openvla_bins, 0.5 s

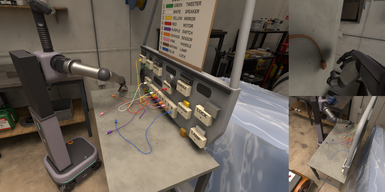R -185 -87 1465, 50 43 75, -66 -37 65, 16, tips 14 20 91, 14 59 92, 5 37 62, -8 34 55. Base. Camera 673, 3 -88 -48

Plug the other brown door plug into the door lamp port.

128 133 131 128 127 128 53 128 128 128 128 128 128 128 128 128 128 128 128 128 128 128
